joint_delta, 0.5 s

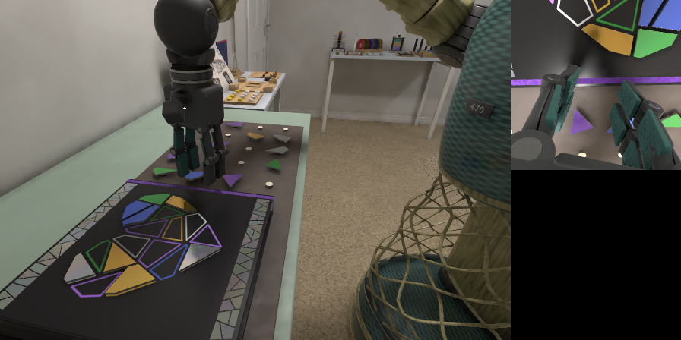R joints 122 14 50 92 -56 -62 7, 775 36 869, 1 1 -100, 79 -62 1, 48. Torso joints 510. Camera 743 477 1110, -13 -86 -50, -99 15 0

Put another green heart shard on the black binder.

R547632485716406525342500
